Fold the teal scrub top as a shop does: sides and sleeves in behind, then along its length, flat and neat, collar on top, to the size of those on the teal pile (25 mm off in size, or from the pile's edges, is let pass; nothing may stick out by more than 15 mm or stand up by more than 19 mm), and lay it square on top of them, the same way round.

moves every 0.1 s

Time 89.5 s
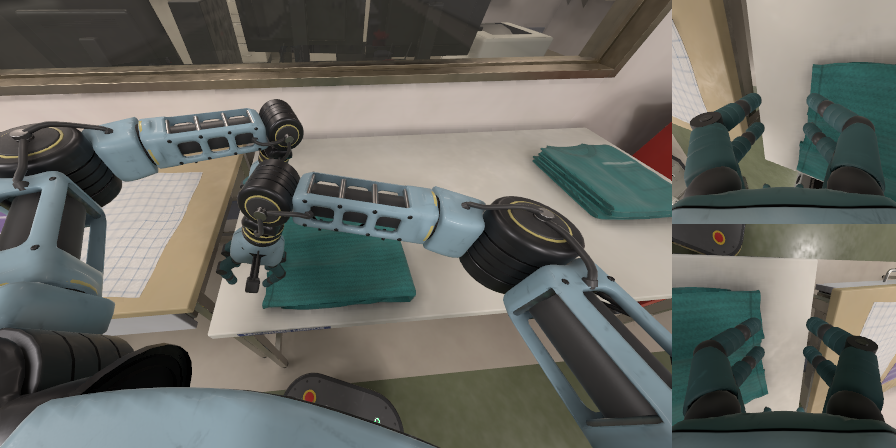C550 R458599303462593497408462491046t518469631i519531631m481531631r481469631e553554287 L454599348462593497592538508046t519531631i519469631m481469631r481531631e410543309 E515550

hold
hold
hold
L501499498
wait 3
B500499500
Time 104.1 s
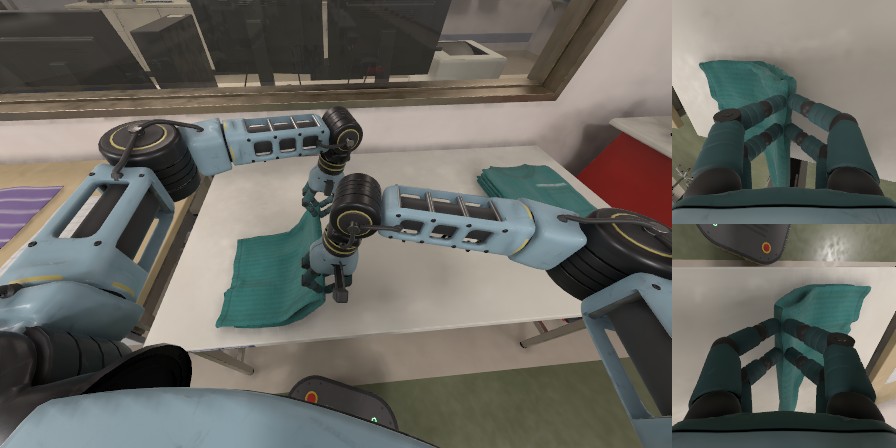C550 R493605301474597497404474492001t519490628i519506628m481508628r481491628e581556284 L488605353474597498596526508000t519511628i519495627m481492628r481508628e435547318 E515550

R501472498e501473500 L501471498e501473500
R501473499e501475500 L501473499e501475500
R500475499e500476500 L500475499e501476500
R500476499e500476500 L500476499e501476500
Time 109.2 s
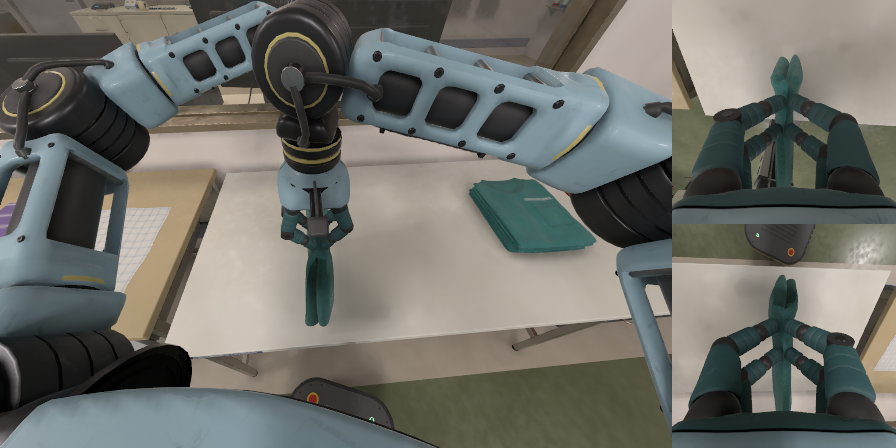C550 R493565302497600500401497487000t519489628i519506627m481507628r481491628e567526283 L486565353497600499599503513000t519511628i519495627m481492628r481508628e426530313 E515550

R517475506501492494500e501471487 L502475504501492494500
R521478508501490494500e505475487 L504479505501490495500
R524482509501489494500e507477487 L505482505501489495500
R527486511502487495500e510480487 L506486506502487495500
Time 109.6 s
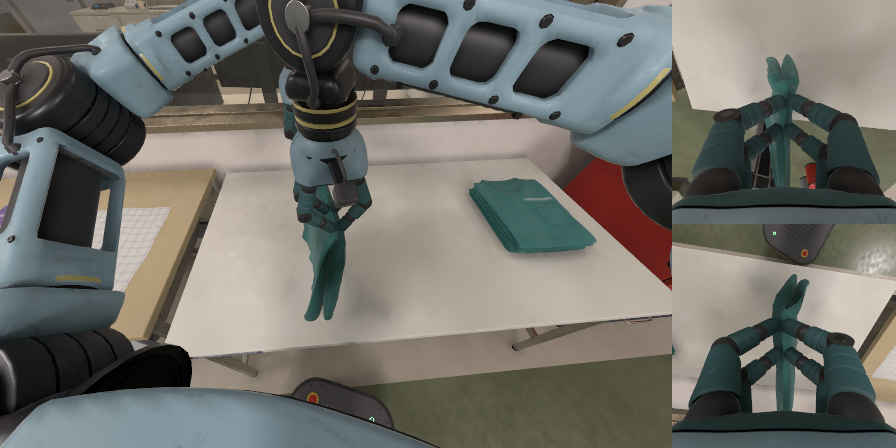C550 R499558305503600501403504476000t519489628i519506627m481507628r481491628e568518279 L487558355503600500597497523000t519511628i519495627m481492628r481508628e427527312 E515550

R530490513502486495500e513484488 L506490506502486495500
R533494515502485495500e516491491 L507494506502485495500
R535497516502485495500e518497494 L508497506502484495500
R536499517502484495500 L509499506502483495500
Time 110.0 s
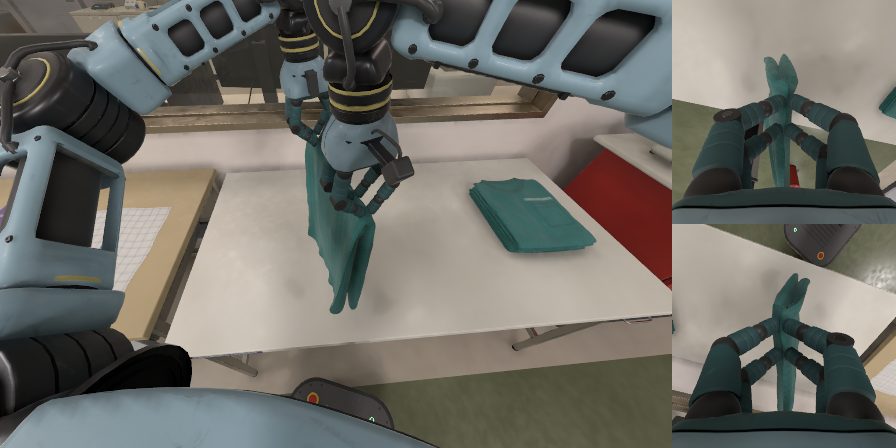C550 R510556310508600504408509461000t519489628i519506627m481507628r481491628e573514275 L489556358509600503591491539000t519511628i519495627m481492628r481508628e427527312 E515550

R538499519503483495500 L510500506503483495500
R539499520503482495500 L510499505503482496500
R539499522503481495500 L511499504503482496500
R539499523503481495500 L511499503503481495500
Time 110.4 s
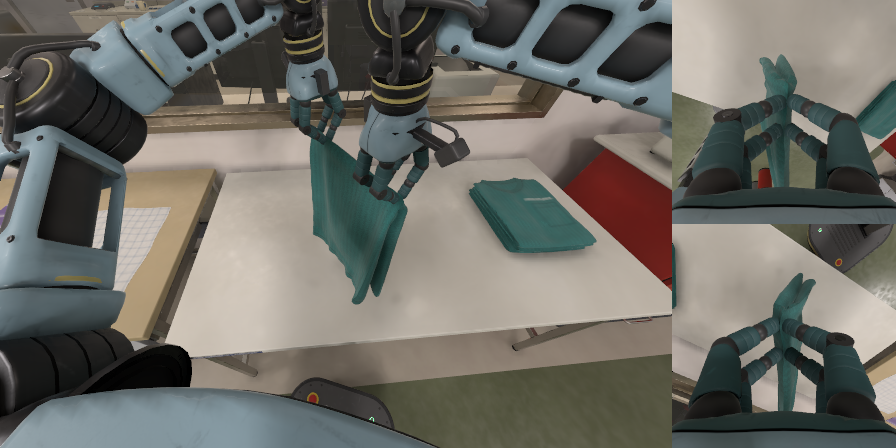C550 R522556318512599509419515443000t520489628i519506627m481507628r481491628e579515274 L492556360512599508581485556000t519511628i519495627m481492628r481508628e427527312 E515550

R539499524504481495500 L512499502504481495500
R539499525504481495500 L512499502504480495500
R539500525505480495500 L513499501504480496500
R538500526505480495500 L514499500504481496500
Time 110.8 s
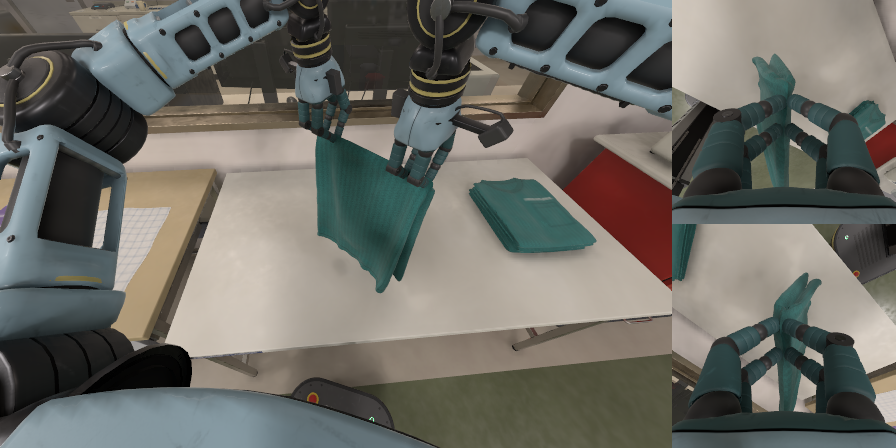C550 R534556326514598516434521428000t520489628i519506627m481507628r481491628e586517273 L496557361515598515566479572000t519511628i519495627m481492628r481508628e428526312 E515550

R537499526505481496500 L515499500504481496500
R535499526505481496500 L515499500505481497500
R534499526505482497500 L516499499505482497500
R532499526505482497500 L516499498505482497500
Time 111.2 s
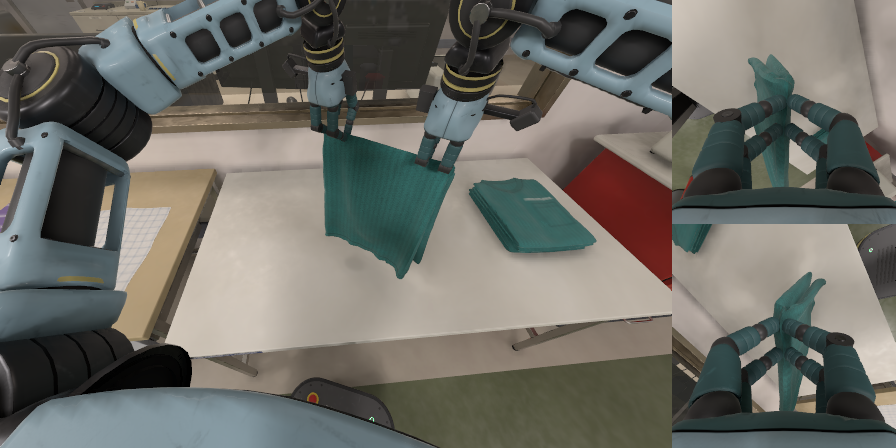C550 R544556334514596522449526418000t520489628i519506627m481507628r481491628e591520271 L501557362514596522551474582000t519511628i519495627m481492628r481508628e430525312 E515550

R530499525505483497500 L516499498504483497500
R528499524505484497500 L515499498504484498500
R526499523505485498500 L515499498504485498500
R524499521505486498500 L514499498504486498500
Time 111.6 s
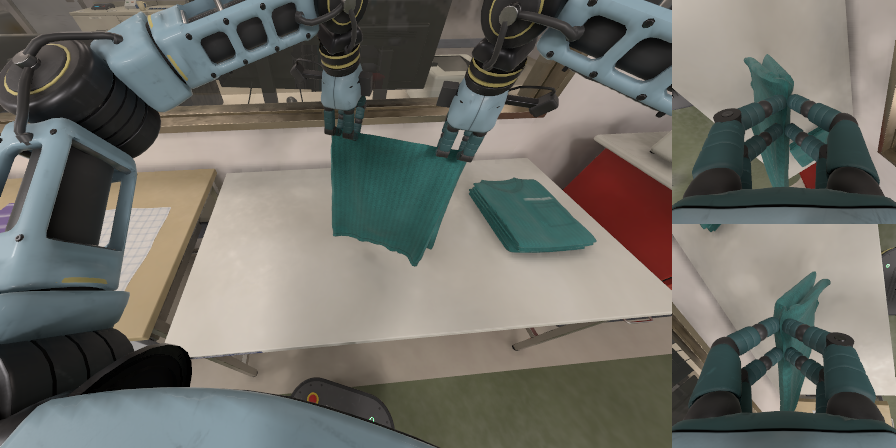C550 R555556344511595530467532411000t520489628i519505627m481507628r481491628e595522270 L506556362511595530533468589000t519511628i519495627m481492628r481508628e433524313 E515550

R521499519504487498500 L514499497504487499500
R518499517504488499500 L512499497504488499500
R516499516504489499500 L511499497503490499500
R513500513503491499500 L509499498503491499500
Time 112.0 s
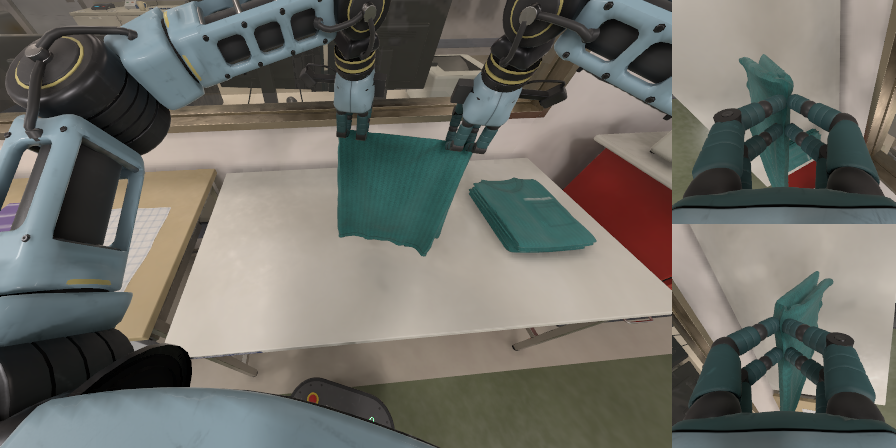C550 R561556350508593535480536409000t520489628i519505627m481507628r481491628e597524269 L510556362508593535521464591000t519511628i519495627m481492628r481508628e437523313 E515550

R511499511503493499500 L507499498502493499500
R507499507502495499500 L505499498502495500500
R505499504 L503499498501496500500
R502499501501498500500
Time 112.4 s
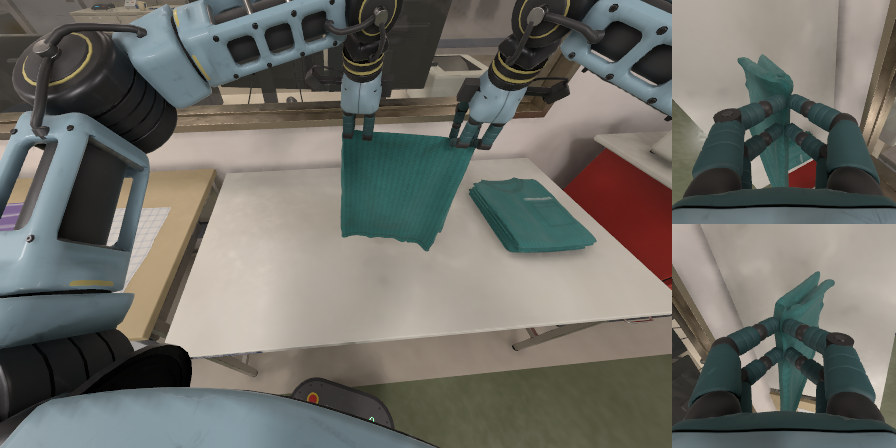C550 R563556353506593537485538409000t520489628i519505627m481507628r481491628e598525269 L512556362506593537515463592000t519511628i519495627m481492628r481508628e439522312 E515550

hold
R500499499
hold
hold
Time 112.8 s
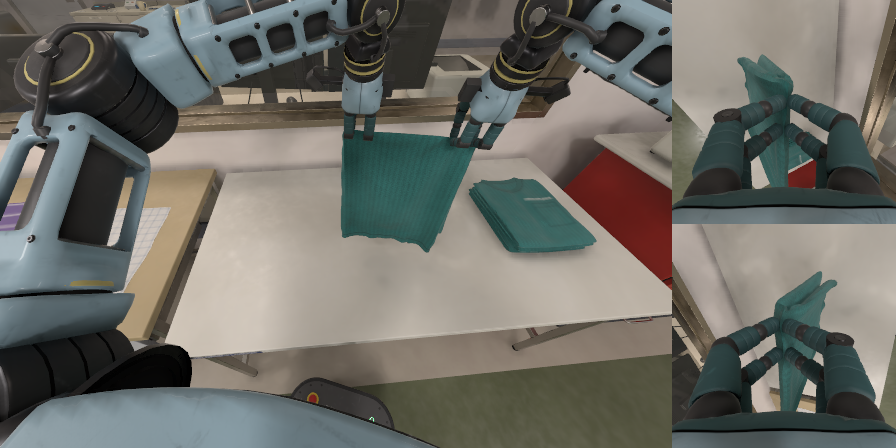C550 R563556353506593537485538409000t520489628i519505627m481507628r481491628e598526269 L512556362506593537514463592000t519511628i519495627m481492628r481508628e440522312 E515550

hold
hold
hold
hold
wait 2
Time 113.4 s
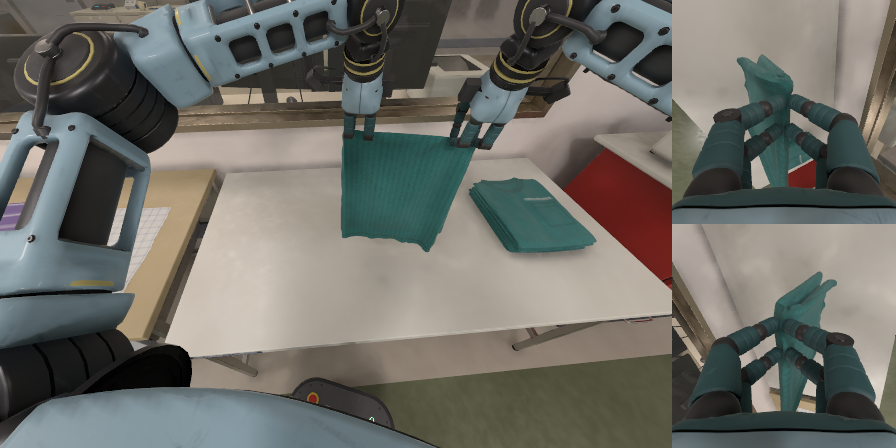C550 R563556353506593537485538409000t520489628i519505627m481507628r481491628e598526269 L512556362506593537514463592000t519511628i519495627m481492628r481508628e440522312 E515550

hold
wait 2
B501497500
B503492501
B506486503
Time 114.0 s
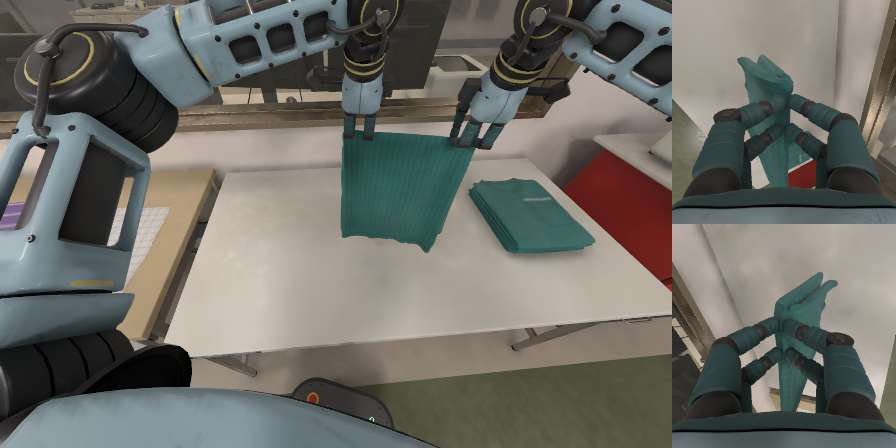C550 R564556353506593537486538409000t520489628i519505627m481507628r481491628e599526269 L512556362506593537514463592000t519511628i519495627m481492628r481508628e441522313 E515550

L503500499 B508480505
B510474506
B512468506
B515463507
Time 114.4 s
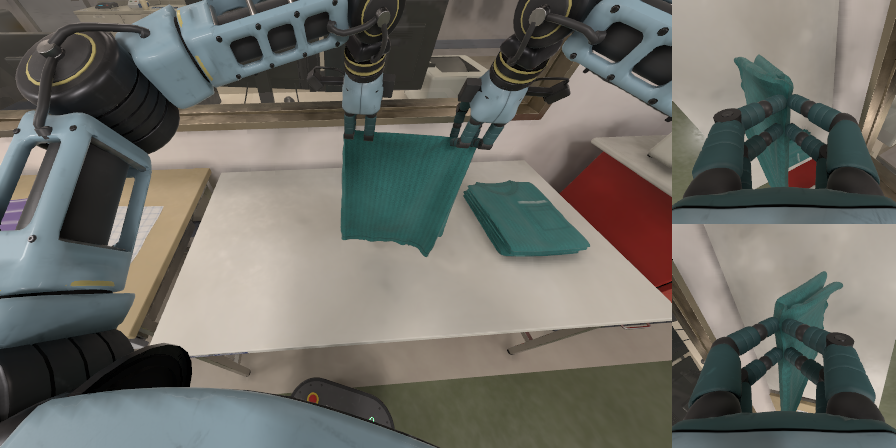C550 R564556353506593537485538409000t520489628i519505627m481507628r481491628e599526269 L512557362506593537514463592000t519511628i519495627m481492628r481508628e440522312 E515550

R501499498 B517458509
B518453510
B520449510
B522445511
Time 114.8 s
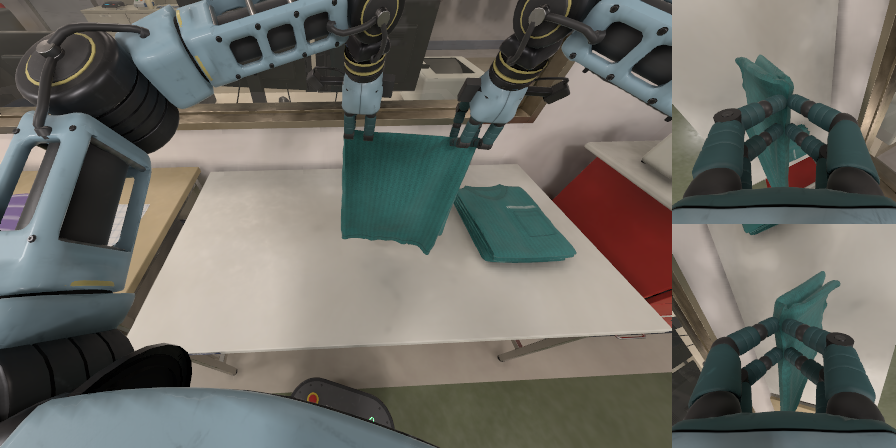C550 R563556353506593537485538409000t520489628i519505627m481507628r481491628e598526269 L512557362506593537514463592000t519511628i519495627m481492628r481508628e440522312 E515550

B524441512
B524438513
B525436513
B527434513
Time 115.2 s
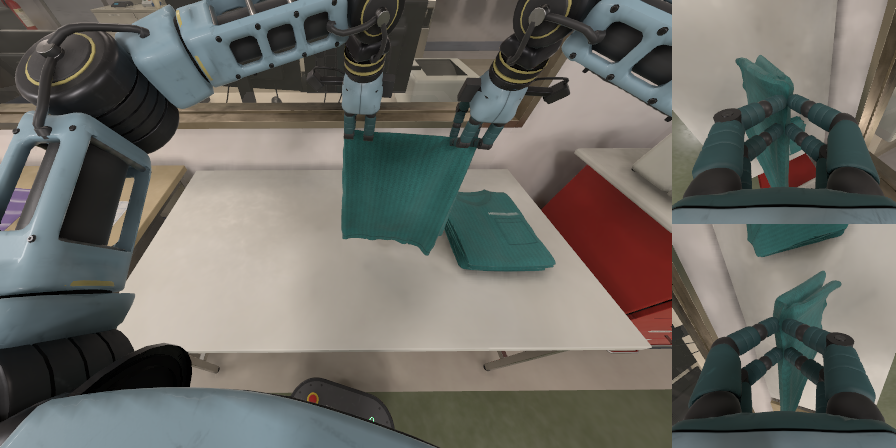C550 R563556353506593537485538409000t520489628i519505627m481507628r481492628e598526269 L512557362506593537514463592000t519511628i519495627m481492628r481508628e440522312 E515550

B528432514
B528430514
B528430514
B528430514
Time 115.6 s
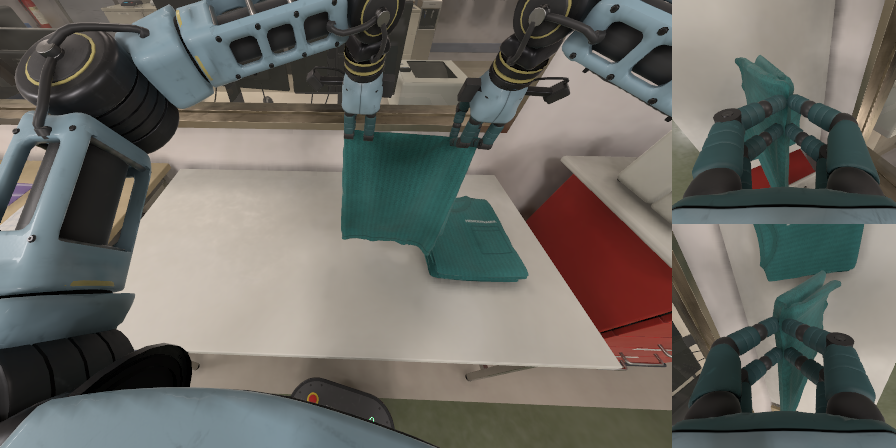C550 R563556353506593537485538409000t520489628i519505627m481507628r481492628e602526270 L512557362506593537514463592000t519511628i519495627m481492628r481508628e443522313 E515550

B528430515
B527431515
B527432514
B526434513
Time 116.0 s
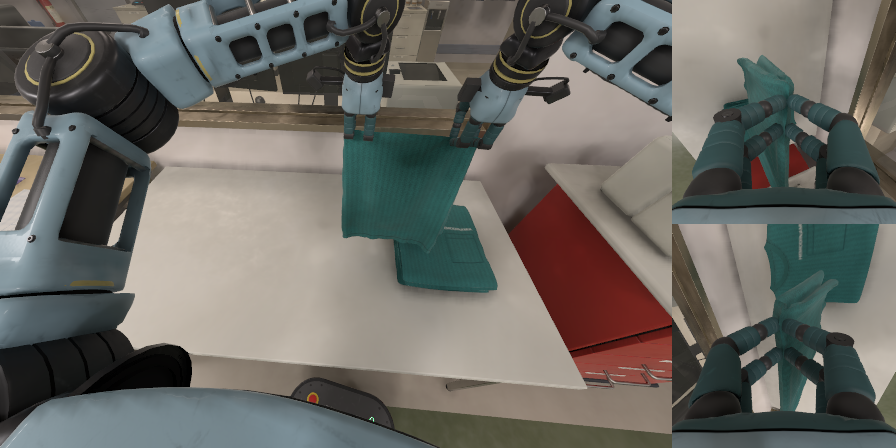C550 R563556353506593537485538409000t520489628i519505627m481507628r481492628e598526269 L512556362506593537514463592000t519511628i519495627m481492628r481508628e440522313 E515550

B525437513
B524440512
B523443512
B522446511
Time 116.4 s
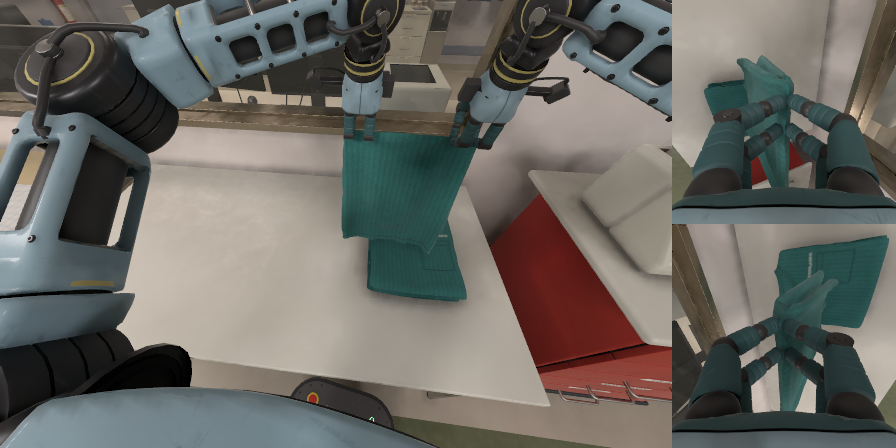C550 R563556353506593537485538409000t520489628i519505627m481507628r481492628e598526269 L512556362506593537514463592000t519511628i519495627m481492628r481508628e439522312 E515550

B520451510
B517455509
B515460508
B513465507
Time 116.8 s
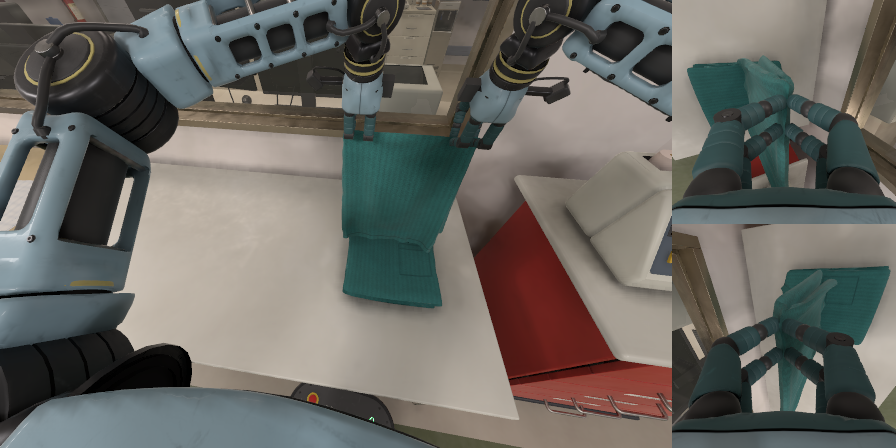C550 R563556353506593537485538409000t520489628i519506627m481507628r481492628e597525269 L512557361506593537514463592000t519511628i519495627m481492628r481508628e439522312 E515550

B512471506
B509477505
B507483504
B505488502
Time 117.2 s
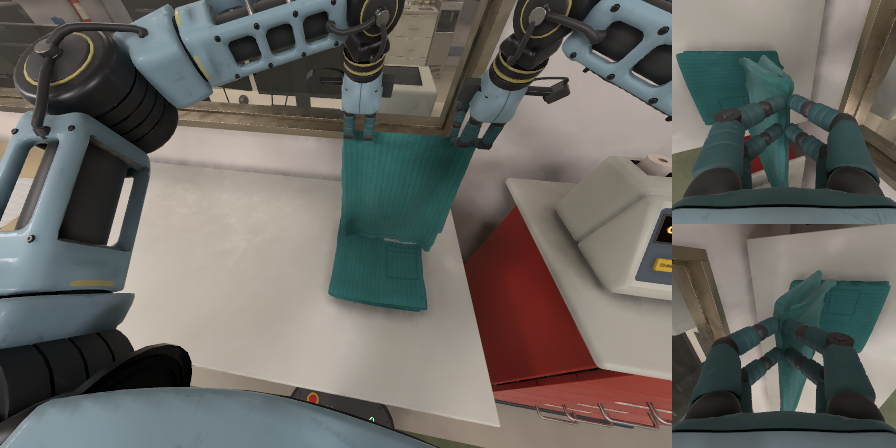C550 R563556353506593537485538409000t520489628i519506627m481507628r481492628e597525269 L512557362506593537514463592000t519511628i519495627m481492628r481508628e439522312 E515550

hold
hold
hold
hold
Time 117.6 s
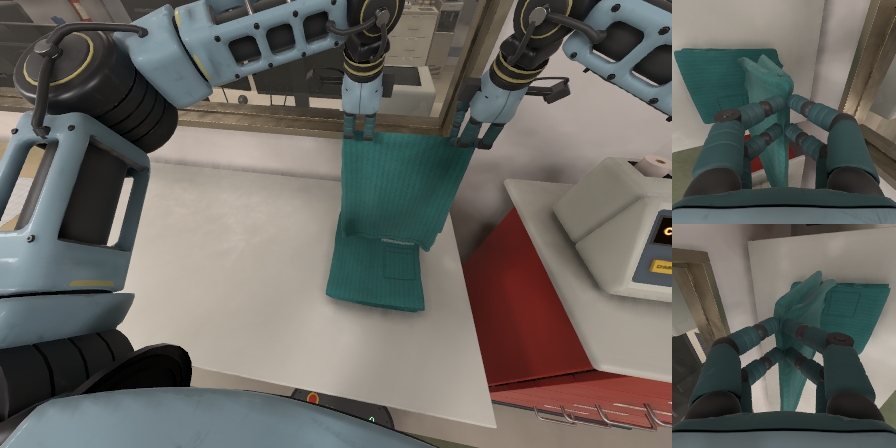C550 R563556353506593537485538409000t520489628i519506627m481507628r481492628e598525269 L512556361506593537514463592000t519511628i519495627m481492628r481508628e439522312 E515550

hold
hold
hold
hold
